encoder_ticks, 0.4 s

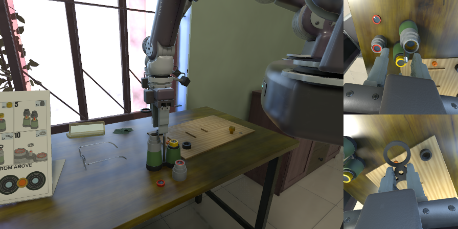R joints -7 55 11 80 0 35 -37, 528 -130 159, -1 0 -100, 70 -72 0, 22. L joints -27 36 35 84 0 25 78, 418 8 152, 0 0 -100, 78 -63 0, 42. Torso joints 789. Base. Camera 133 481 382, 44 -84 -33, -88 -47 3
1965,2672,2173,2953,2045,2446,1632,22,1742,2460,2445,3007,2049,2328,2933,42,789,0,0,2048

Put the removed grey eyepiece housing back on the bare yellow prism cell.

1965,2674,2172,2951,2045,2447,1632,0,1695,2420,2523,3098,2050,2204,2862,46,789,0,0,2048
